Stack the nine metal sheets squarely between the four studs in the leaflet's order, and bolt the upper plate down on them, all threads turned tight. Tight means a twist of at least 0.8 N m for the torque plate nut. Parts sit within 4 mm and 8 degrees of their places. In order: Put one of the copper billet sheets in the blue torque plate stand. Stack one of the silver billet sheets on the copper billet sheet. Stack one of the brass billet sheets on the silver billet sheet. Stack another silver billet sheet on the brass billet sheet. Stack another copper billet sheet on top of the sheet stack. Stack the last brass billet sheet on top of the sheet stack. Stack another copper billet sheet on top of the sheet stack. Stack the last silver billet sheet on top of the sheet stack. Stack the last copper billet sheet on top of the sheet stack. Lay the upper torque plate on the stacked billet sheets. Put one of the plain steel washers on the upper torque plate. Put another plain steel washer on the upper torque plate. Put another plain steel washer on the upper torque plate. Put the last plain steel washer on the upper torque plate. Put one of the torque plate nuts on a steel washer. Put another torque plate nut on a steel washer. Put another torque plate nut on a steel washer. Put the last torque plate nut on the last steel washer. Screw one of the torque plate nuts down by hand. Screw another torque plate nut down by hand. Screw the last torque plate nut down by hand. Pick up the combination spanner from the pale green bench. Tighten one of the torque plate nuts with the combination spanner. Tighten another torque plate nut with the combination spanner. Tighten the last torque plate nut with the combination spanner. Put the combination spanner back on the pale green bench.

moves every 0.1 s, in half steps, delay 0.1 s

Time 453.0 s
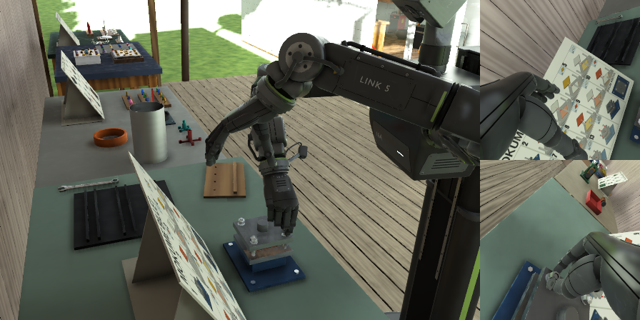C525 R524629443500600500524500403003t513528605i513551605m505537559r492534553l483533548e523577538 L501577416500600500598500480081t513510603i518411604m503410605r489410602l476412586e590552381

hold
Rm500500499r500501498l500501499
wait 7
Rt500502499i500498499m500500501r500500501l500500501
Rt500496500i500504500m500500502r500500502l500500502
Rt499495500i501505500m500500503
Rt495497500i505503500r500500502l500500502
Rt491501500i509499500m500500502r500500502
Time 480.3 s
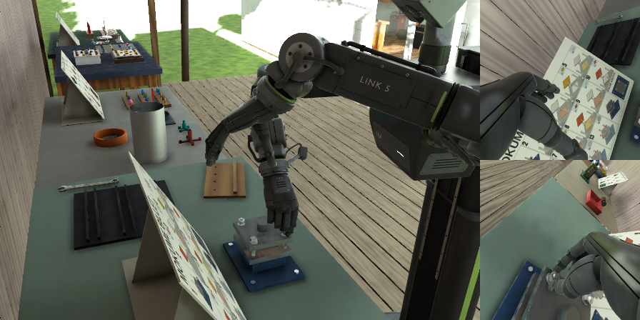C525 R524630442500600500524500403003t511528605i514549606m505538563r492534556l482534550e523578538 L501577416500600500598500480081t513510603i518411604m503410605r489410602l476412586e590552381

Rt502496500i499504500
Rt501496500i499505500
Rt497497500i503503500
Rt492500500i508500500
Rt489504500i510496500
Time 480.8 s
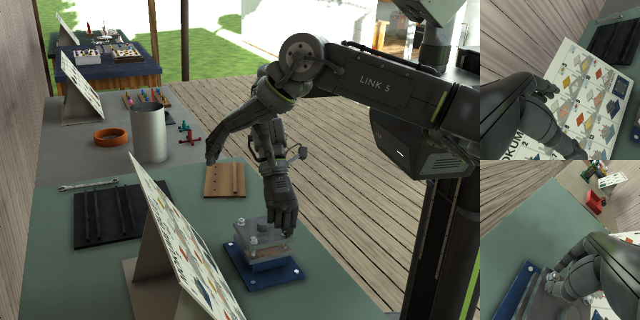C525 R524630443500600500524500403009t513524605i513554606m505538563r492534556l482534550e523578538 L501577416500600500598500480081t513510603i518411604m503410605r489410602l476412586e590552381

Rt491505500i509495500
Rt497506500i503494500
Rt503507499i498493499
Rt506508499i495492498
Rt506505500
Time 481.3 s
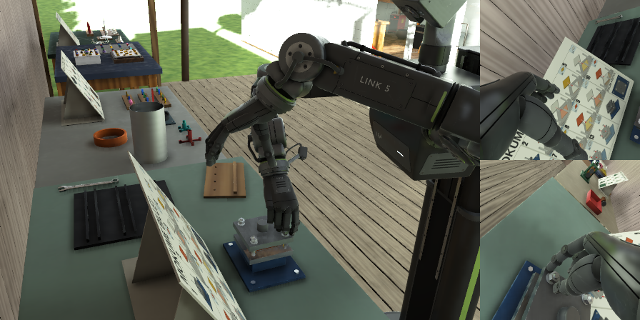C525 R524630442500600500524500403000t503530605i523547606m505538563r492534556l482534550e523578538 L501577416500600500598500480081t513510603i518411604m503410605r489410602l476412586e590552381

Ri497497499
Rt506503500
Rt507504499i497497499
Ri496497498
Rt507504498i496496498
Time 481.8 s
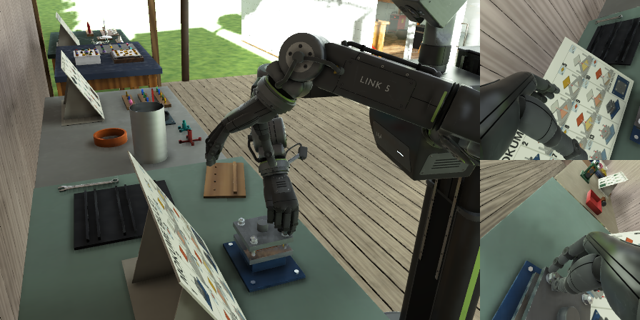C525 R524630443500600500524500403000t506530605i520547606m505538563r492534556l482534550e523578538 L501577416500600500598500480081t513510603i518411604m503410605r489410602l476412586e590552381

Rt507505498i496495498
Rt507506498
hold
Rt503500500i499500500
Rt502497500i499503500
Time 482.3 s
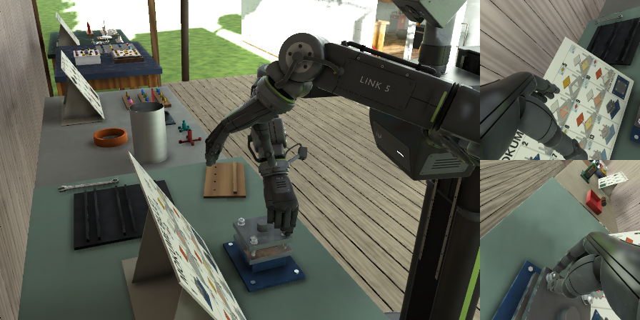C525 R524630442500600500524500403003t512528605i514550606m505538563r492534556l482534550e523578538 L501577416500600500598500480081t513510603i518411604m503410605r489410602l476412586e590552381

Rt502495500i499505500
Rt499497499i501504499
Rt494499500i506501500
Rt489503500i509497500
Rt489505500i510495500
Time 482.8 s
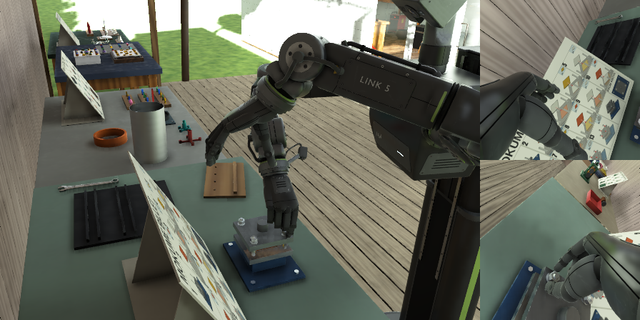C525 R524630443500600500524500403009t512524605i515554605m505538563r492534556l482534550e523578538 L501577416500600500598500480081t513510603i518411604m503410605r489410602l476412586e590552381

Rt494506500i505494500
Rt500507499i500494499
Rt505508499i496493498
Rt507507499i496493498
Rt506503500i497496499
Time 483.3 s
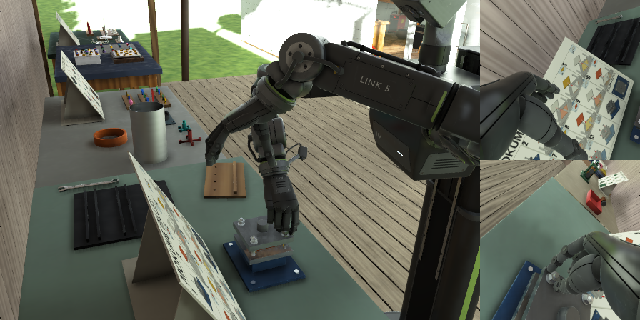C525 R524630443500600500524500403000t503532604i522546605m505538563r492534556l482534550e523578538 L501577416500600500598500480081t513510603i518411604m503410605r489410602l476412586e590552381

Rt506503500
Rt507503500i497497499
Rt507503499i497497499
Rt507504498i496496498
Rt508504498i496496498
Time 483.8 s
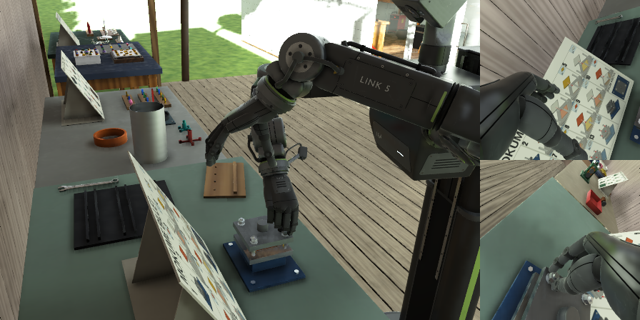C525 R524630442500600500524500403000t506530605i519547606m505538563r492534556l482534550e523578538 L501577416500600500598500480081t513510603i518411604m503410605r489410602l476412586e590552381

Ri496495498
Rt507506498
hold
Rt502498500i499502500
Rt501495500i499505500
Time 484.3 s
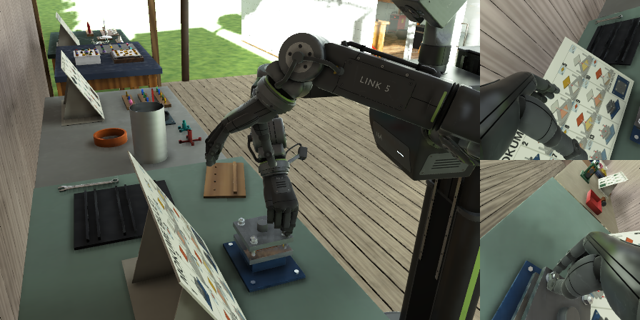C525 R524630442500600500524500403003t512528605i513550606m505538563r492534556l482534550e523578538 L501577416500600500598500480081t513510603i518411604m503410605r489410602l476412586e590552381

Ri500504500
Rt496498500i504503500
Rt491501500i508499500
Rt489505500i510496500
Rt492506500i507494500
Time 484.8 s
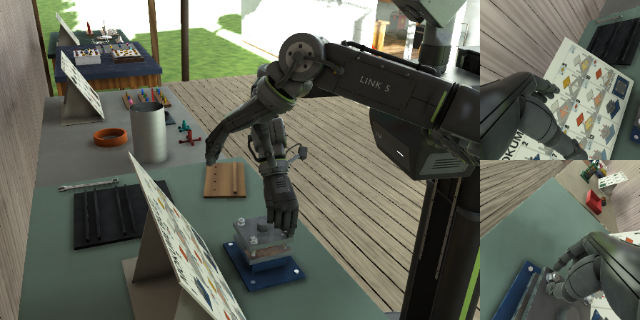C525 R524630443500600500524500403009t509524605i517554606m505538563r492534556l482534550e523578538 L501577416500600500598500480081t513510603i518411604m503410605r489410602l476412586e590552381

Rt498507499i502494499
Rt504507499i498493498
Rt506507499i496493498
Rt506504500
Rt506503500i497497499
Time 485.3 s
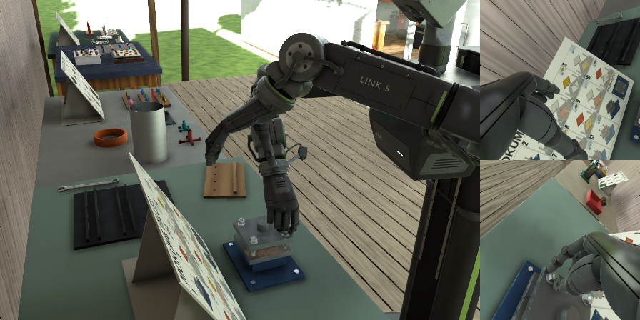C525 R524630443500600500524500403000t504532604i522546605m505538563r492534556l482534550e523578538 L501577416500600500598500480081t513510603i518411604m503410605r489410602l476412586e590552381

Ri497497499
Rt507503499i497497499
Rt507504499i497496499
Rt507504498i496496498
Rt507505498
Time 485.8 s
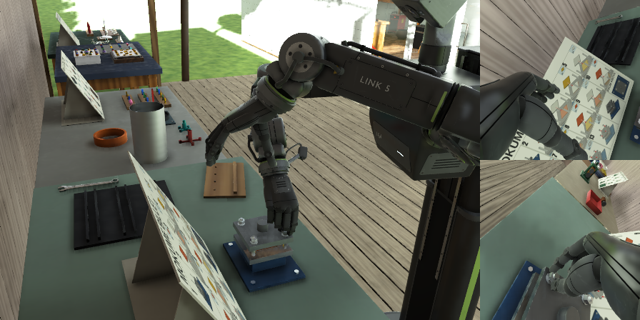C525 R524630442500600500524500403001t507530605i518548606m505538563r492534556l482534550e523578538 L501577416500600500598500480081t513510603i518411604m503410605r489410602l476412586e590552381

Rt507506498i497495498
hold
Rt503499500i498501500
Rt503496500i499504500
Rt502495500i499505500
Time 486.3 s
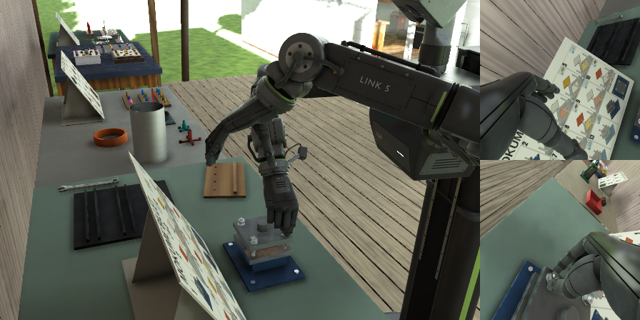C525 R524630442500600500524500403004t512528605i513550606m505538563r492534556l482534550e523578538 L501577416500600500598500480081t513510603i518411604m503410605r489410602l476412586e590552381

Rt498497500i502503500
Rt493500500i507500500
Rt489504500i510497500
Rt489506500i509495500
Rt495506500i504494500
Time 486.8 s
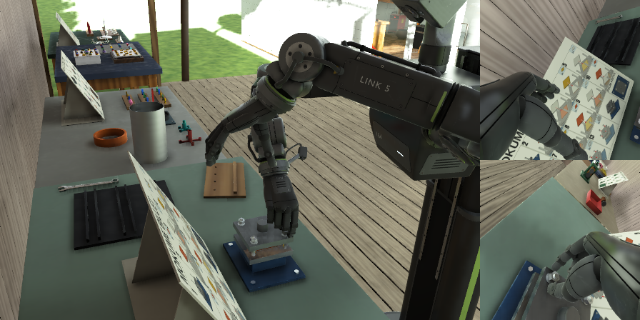C525 R524630443500600500524500403008t507525605i519553606m505538563r492534556l482534550e523578538 L501577416500600500598500480081t513510603i518411604m503410605r489410602l476412586e590552381

Rt502507499i499493499
Rt506508499i496492498
Rt507505500
Ri497496499
Ri497497499
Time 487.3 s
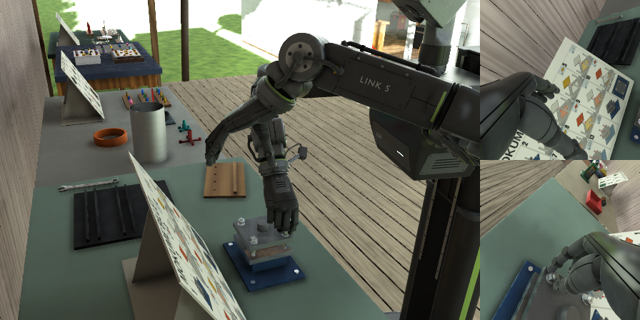C525 R524630443500600500524500403000t504532605i522545605m505538563r492534556l482534550e523578538 L501577416500600500598500480081t513510603i518411604m503410605r489410602l476412586e590552381

Rt506503499
Rt507503498i497497498
Rt507504498i496496498
Rt508504498i496496498
Ri496495498
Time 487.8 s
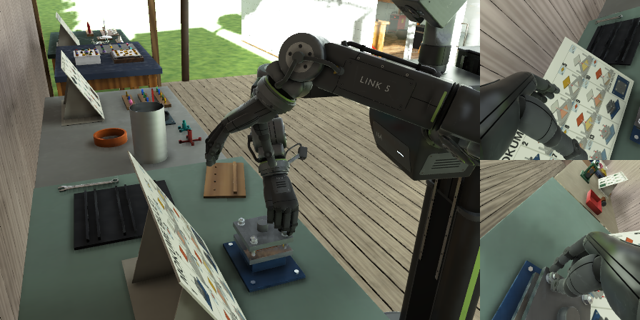C525 R524630442500600500524500403001t507530604i518548606m505538563r492534556l482534550e523578538 L501577416500600500598500480081t513510603i518411604m503410605r489410602l476412586e590552381

Rt507506498
Rt503500500i498500500
Rt502498500i499503500
Rt501496500i499505500
Rt500496500i501504500
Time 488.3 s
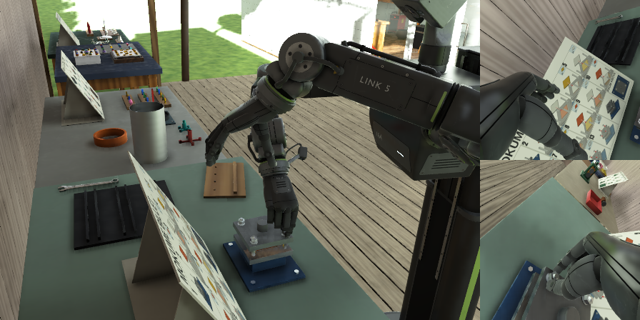C525 R524630442500600500524500403005t513527605i513551606m505538563r492534556l482534550e523578538 L501577416500600500598500480081t513510603i518411604m503410605r489410602l476412586e590552381

Rt495498500i505502500
Rt490502500i509498500
Rt489505500i510495500
Rt493506500i506494500
Rt499507499i501494499
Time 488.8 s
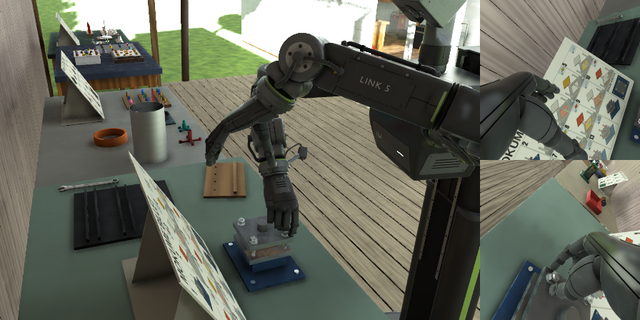C525 R524630442500600500524500403007t504526605i522552606m505538563r492534556l482534550e523578538 L501577416500600500598500480081t513510603i518411604m503410605r489410602l476412586e590552381

R502500504t505508499i497493498
Rt507507499i496492498
Rt506504500i497496499
Rt506503500
Ri497497499
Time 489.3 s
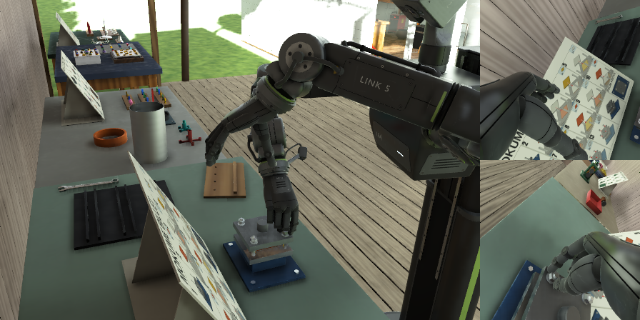C525 R524630443500600500524500403000t504532604i521546606m505538563r492534556l482534550e523578538 L501577416500600500598500480081t513510603i518411604m503410605r489410602l476412586e590552381

Rt507503499i497497498
Rt507503499i496496498
Rt508504498i496496498
Rt508504498i496495498
Rt507505498
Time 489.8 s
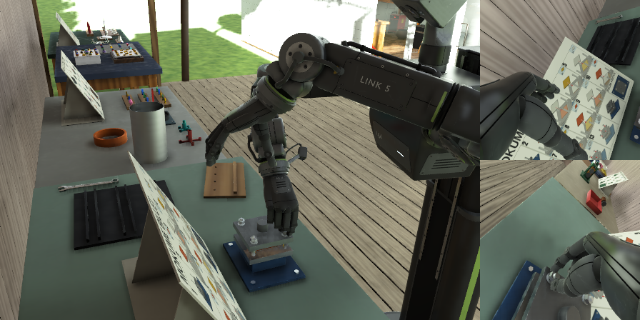C525 R524630443500600500524500403001t508530605i517549606m505538563r492534556l482534550e523578538 L501577416500600500598500480081t513510603i518411604m503410605r489410602l476412586e590552381

hold
Rt503499500i499501500
Rt502496500i499504500
Rt501495500i499504500
Rt497497500i503503500
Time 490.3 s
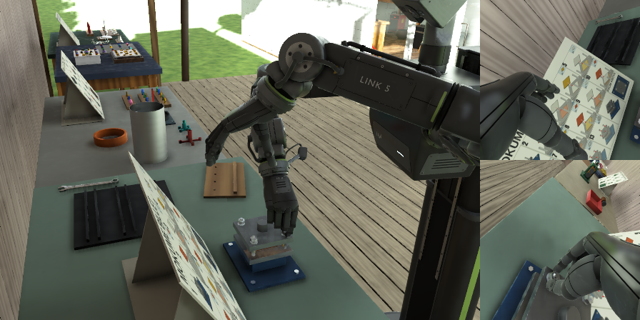C525 R524630443500600500524500403005t513527604i513552606m505538563r492534556l482534550e523578538 L501577416500600500598500480081t513510603i518411604m503410605r489410602l476412586e590552381

Rt491500500i507500500
Rt489504500i510496500
Rt490505500i508495500
Rt497506500i503494500
Rt503507500i498493499
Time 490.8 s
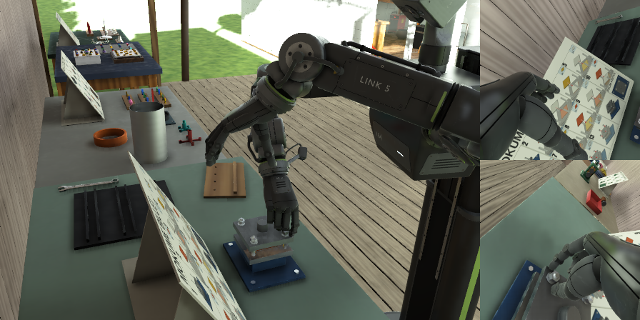C525 R524630443500600500524500403005t503527605i523551606m505538563r492534556l482534550e523578538 L501577416500600500598500480081t513510603i518411604m503410605r489410602l476412586e590552381

Rt506508499i495492498
Rt506505500
Rt506504500i497496499
Ri498496499
Rt506504499i497496498
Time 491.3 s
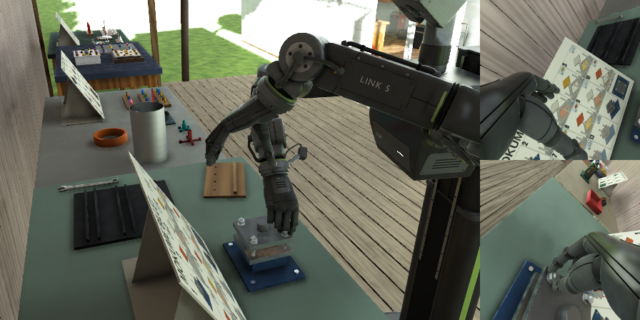C525 R524630443500600500524500403000t505531605i520547606m505538563r492534556l482534550e523578538 L501577416500600500598500480081t513510603i518411604m503410605r489410602l476412586e590552381

Rt507504498i497496498
Rt507504498i496496498
Rt507504498i496495498
Rt507505498
Ri498494498
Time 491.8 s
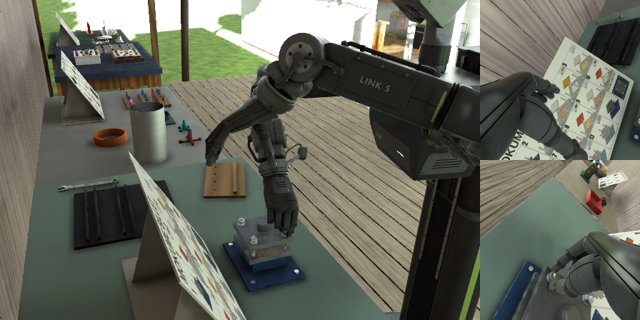C525 R524630443500600500524500403002t509529605i516549606m505538563r492534556l482534550e523578538 L501577416500600500598500480081t513510603i518411604m503410605r489410602l476412586e590552381

Rt503500500i499500500
Rt502497500i499503500
Rt501495500i499504500
Rt498496500i501503500
Rt494499500i506501500
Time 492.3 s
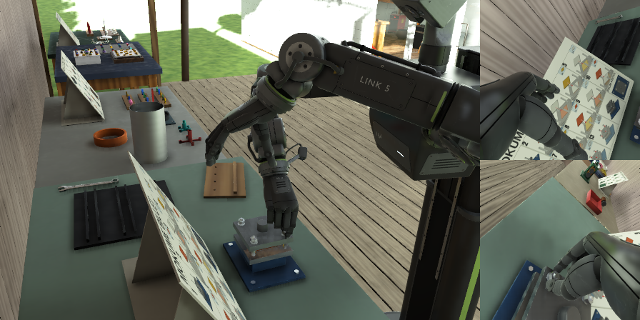C525 R524630443500600500524500403007t514526605i513552606m505538563r492534556l482534550e523578538 L501577416500600500598500480081t513510603i518411604m503410605r489410602l476412586e590552381

Rt490503500i510498500
Rt490505500i510495500
Rt494506500i505494499
Rt500507500i500493499
Rt505508499i496493498
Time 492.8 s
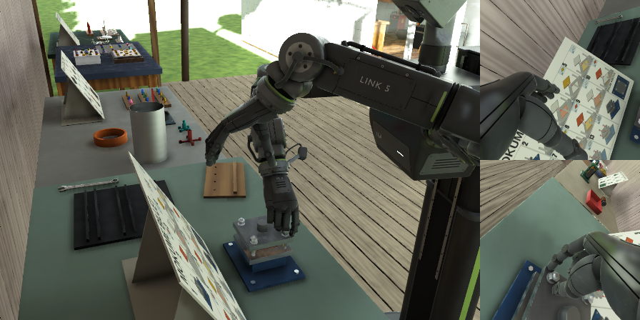C525 R524630443500600500524500403003t502528605i524550606m505538563r492534556l482534550e523578538 L501577416500600500598500480081t513510603i518411604m503410605r489410602l476412586e590552381

Rt506507499i495493498
Rt506503500i497496499
Rt506503500i497496499
Rt506503499i497497498
Rt507503499i497496498
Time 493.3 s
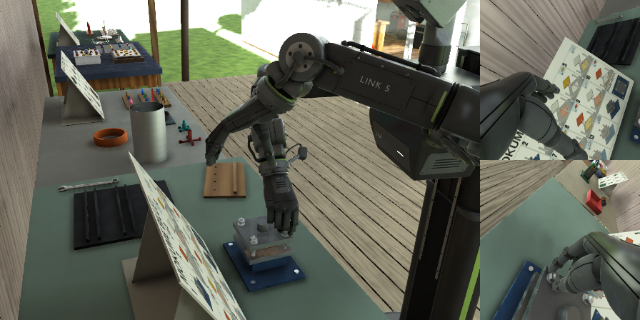C525 R524630443500600500524500403000t505532605i521547606m505538563r492534556l482534550e523578538 L501577416500600500598500480081t513510603i518411604m503410605r489410602l476412586e590552381

Rt507504498i496496498
Rt507504498
Rt507505498i496495498
Rt506506498
hold
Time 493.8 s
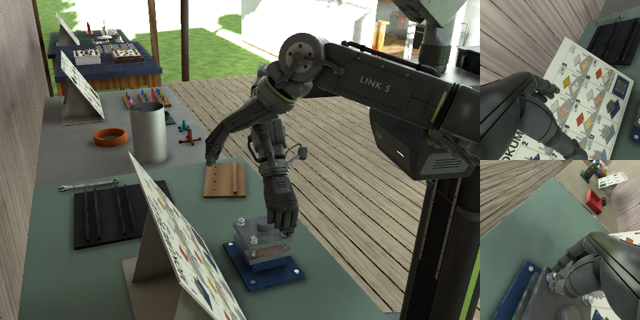C525 R524630443500600500524500403003t510529604i515549606m505538563r492534556l482534550e523578538 L501577416500600500598500480081t513510603i518411604m503410605r489410602l476412586e590552381

Rt502498500i499502500
Rt502495500i500504500
Rt500495500i500504500
Rt496497500i504502500
Rt491501500i508499500
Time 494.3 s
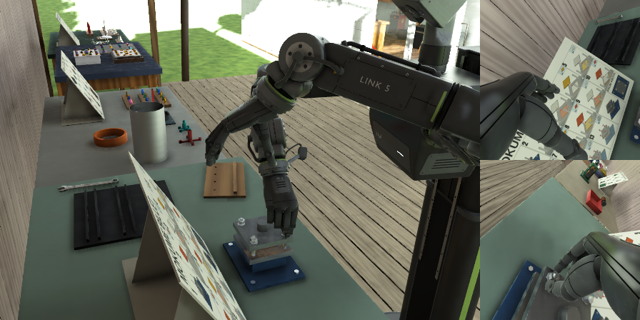C525 R524630443500600500524500403008t514525604i513553606m505538563r492534556l482534550e523578538 L501577416500600500598500480081t513510603i518411604m503410605r489410602l476412586e590552381

Rt489505500i510496500
Rt492506500i507494500
Rt498507500i503494500
Rt503507500i497493499
Rt506508499i495492498
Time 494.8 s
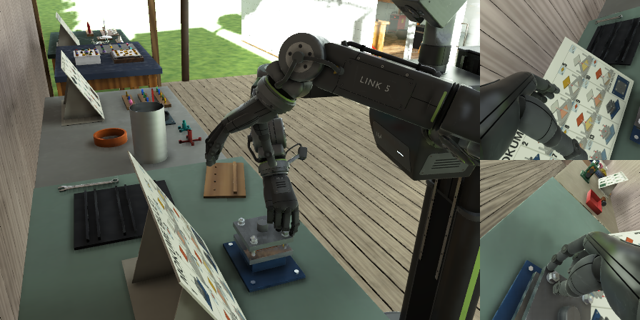C525 R524630443500600500524500403001t502529605i524548606m505538563r492534556l482534550e523578538 L501577416500600500598500480081t513510603i518411604m503410605r489410602l476412586e590552381

Rt506504500i496495499
hold
Rt506503499i497496498
Rt507503499i497496498
Ri496496498
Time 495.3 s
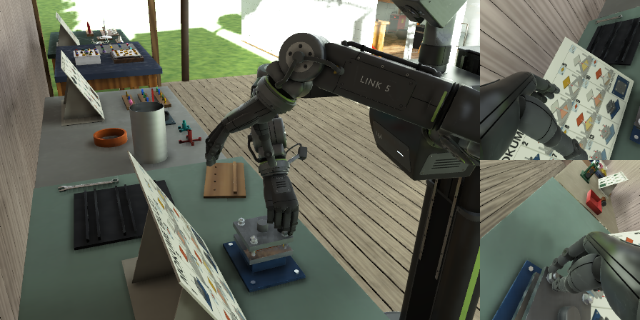C525 R524630443500600500524500403000t505531605i520547606m505538563r492534556l482534550e523578538 L501577416500600500598500480081t513510603i518411604m503410605r489410602l476412586e590552381

Rt507504498
Rt507505498i496495498
Rt507506498
hold
Rt503499500i499501500
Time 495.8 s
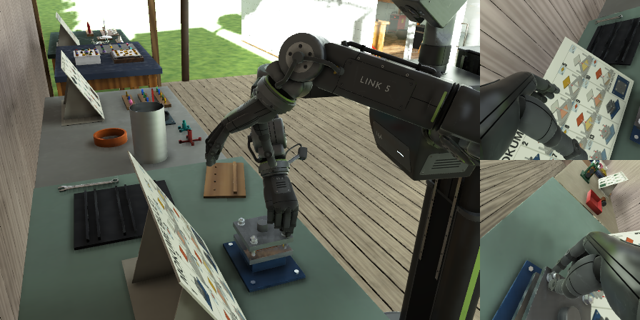C525 R524630443500600500524500403003t511529605i514550606m505538563r492534556l482534550e523578538 L501577416500600500598500480081t513510603i518411604m503410605r489410602l476412586e590552381

Rt501496500i499503500
Rt501495500i499504500
Rt497496500i502503500
Rt493499500i507500500
Rt489503500i510497500
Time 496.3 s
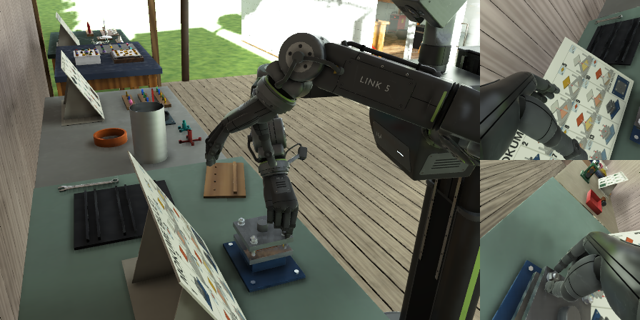C525 R524630443500600500524500403009t513524605i513554606m505538563r492534556l482534550e523578538 L501577416500600500598500480081t513510603i518411604m503410605r489410602l476412586e590552381

Rt490506499i509495499
Rt495507500i504494499
Rt502507500i499493499
Rt506508500i496492499
Rt507505500
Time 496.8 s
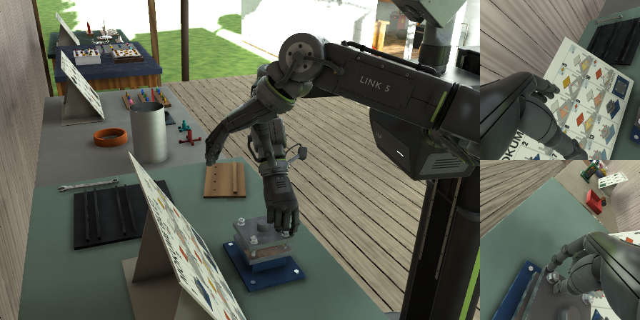C525 R524630443500600500524500403000t502530605i523547606m505538563r492534556l482534550e523578538 L501577416500600500598500480081t513510603i518411604m503410605r489410602l476412586e590552381

Rt506503499
Ri497497498
Rt506503499
Rt507503499i496497498
Rt507504499i496496498
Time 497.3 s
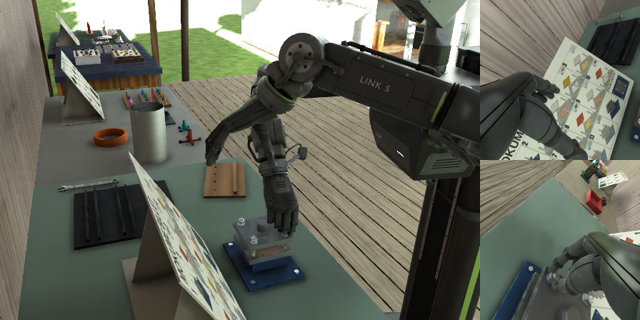C525 R524630443500600500524500403000t506531605i520547606m505538563r492534556l482534550e523578538 L501577416500600500598500480081t513510603i518411604m503410605r489410602l476412586e590552381

Rt508504498i496496498
Rt507505498i497495498
Rt506506498i498494498
Rt503500500i498500500
Rt502497500i499502500
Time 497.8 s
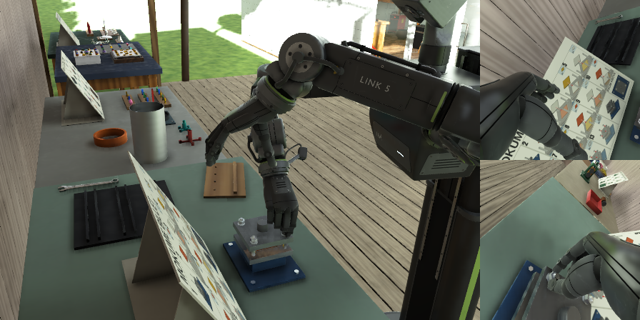C525 R524630443500600500524500403003t512529605i514550606m505538563r492534556l482534550e523578538 L501577416500600500598500480081t513510603i518411604m503410605r489410602l476412586e590552381

Rt501495500i499504500
Rt499496500i500503500
R503500501t495498500i505502500
Rt490502500i509498500
Rt489505500i510495500
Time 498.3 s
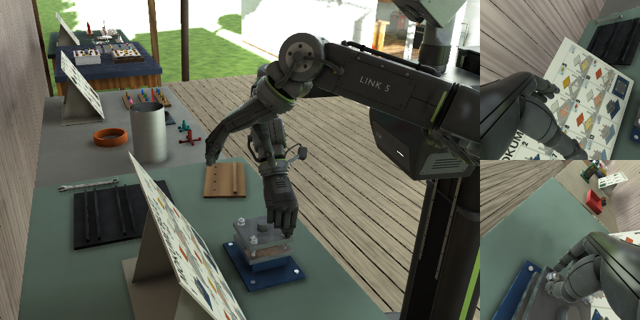C525 R524630443500600500524500403010t512524605i514554606m505538563r492534556l482534550e523578538 L501577416500600500598500480081t513510603i518411604m503410605r489410602l476412586e590552381

Rt493506500i506494500
Rt499507500i501494499
R502498504t505508499i497493498
Rt507508499i496493498
Rt506504499i497496499
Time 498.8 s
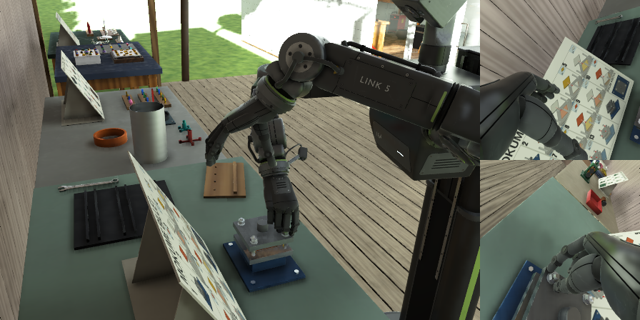C525 R524630443500600500524500403000t503531605i522546605m505538563r492534556l482534550e523578538 L501577416500600500598500480081t513510603i518411604m503410605r489410602l476412586e590552381

Rt506503500
Ri497497499
Rt507503499i497497498
Ri496496498
Rt508504498i496496498
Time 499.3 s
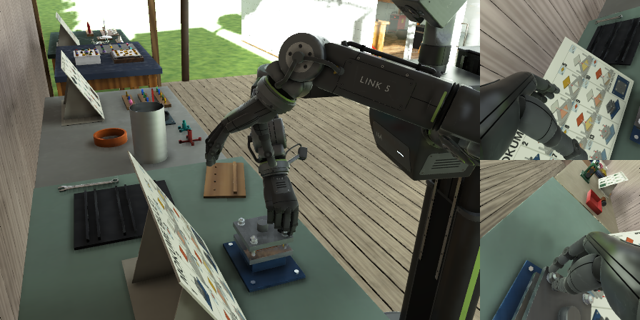C525 R524630443500600500524500403000t506531605i519547606m505538563r492534556l482534550e523578538 L501577416500600500598500480081t513510603i518411604m503410605r489410602l476412586e590552381

Rt508505498i496495498
hold
Rt506506498
Rt503499500i499501500
Rt502496500i499504500
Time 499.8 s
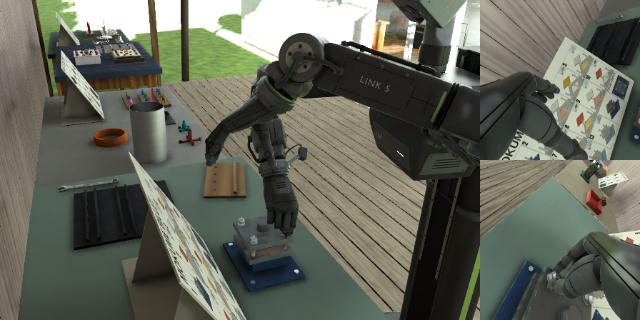C525 R524630443500600500524500403003t512528605i514550606m505538563r492534556l482534550e523578538 L501577416500600500598500480081t513510603i518411604m503410605r489410602l476412586e590552381

Rt501495500i499504500
Rt497497500i503503500
Rt492500500i508500500
Rt488504500i510496500
Rt490505500i508495500
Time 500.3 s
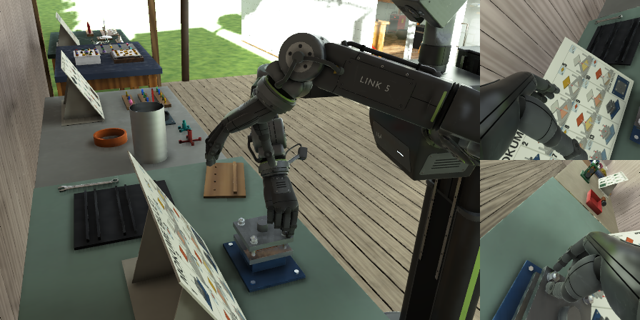C525 R524630443500600500524500403009t510524605i517554606m505538563r492534556l482534550e523578538 L501577416500600500598500480081t513510603i518411604m503410605r489410602l476412586e590552381

Rt497506500i503494500
Rt503507499i498493499
Rt506508499i495492498
Rt506505500
Rt506504500i497496499
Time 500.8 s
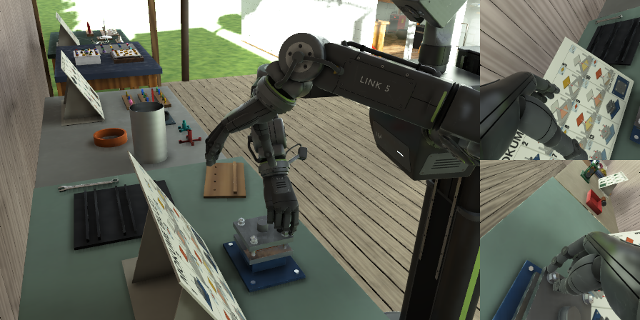C525 R524630443500600500524500403000t504532604i522546606m505538563r492534556l482534550e523578538 L501577416500600500598500480081t513510603i518411604m503410605r489410602l476412586e590552381

Ri498497499
Rt506504499i497497498
Rt507504498i497496498
Rt507504498i496496498
Rt507505498i496495498
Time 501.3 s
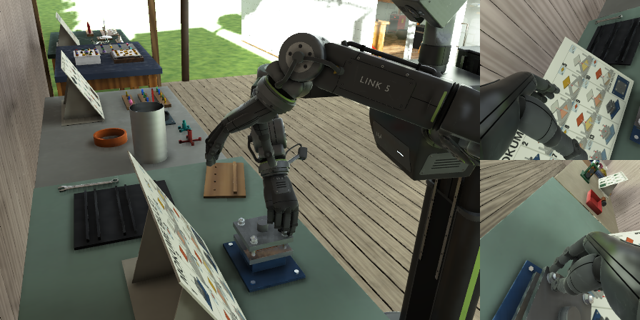C525 R524630443500600500524500403000t507530605i518548606m505538563r492534556l482534550e523578538 L501577416500600500598500480081t513510603i518411604m503410605r489410602l476412586e590552381

Rt507505498
hold
Rt503500500i499500500
Rt502497500i499503500
Rt502495500i499505500
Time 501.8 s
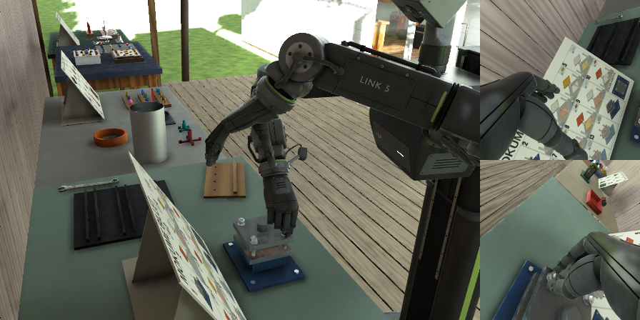C525 R524630443500600500524500403004t512528605i514550606m505538563r492534556l482534550e523578538 L501577416500600500598500480081t513510603i518411604m503410605r489410602l476412586e590552381

Rt499496500i501503500
Rt494499500i506501500
Rt489503500i509497500
Rt489505500i510495500
Rt494506500i505494500
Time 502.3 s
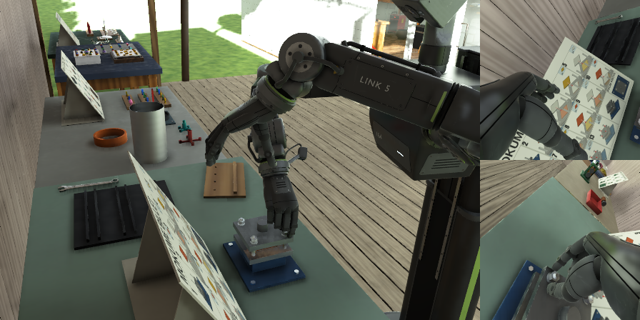C525 R524630443500600500524500403009t508524605i519553606m505538563r492534556l482534550e523578538 L501577416500600500598500480081t513510603i518411604m503410605r489410602l476412586e590552381

Rt501507500i500494499
Rt505508499i496493498
Rt506507499i495493498
Rt506504500i497496499
Rt506503500
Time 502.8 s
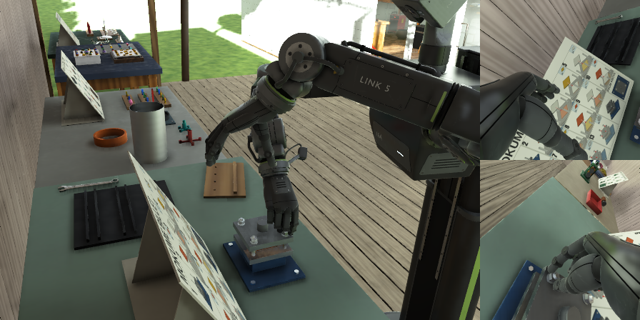C525 R524630443500600500524500403000t504532604i521546605m505538563r492534556l482534550e523578538 L501577416500600500598500480081t513510603i518411604m503410605r489410602l476412586e590552381

Rt507503499i498496498
Ri497496498
Rt507504498i496496498
Rt508504498i496496498
Ri496495498
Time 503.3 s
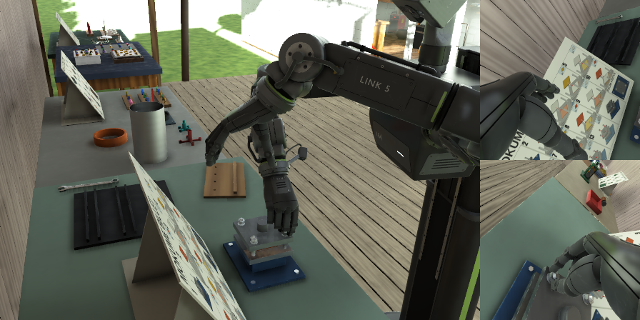C525 R524630443500600500524500403001t507530605i518548606m505538563r492534556l482534550e523578538 L501577416500600500598500480081t513510603i518411604m503410605r489410602l476412586e590552381

Rt506506498
Rt505506498
Rt503498500i499502500
Rt502495500i499505500
Rt501496500i500504500
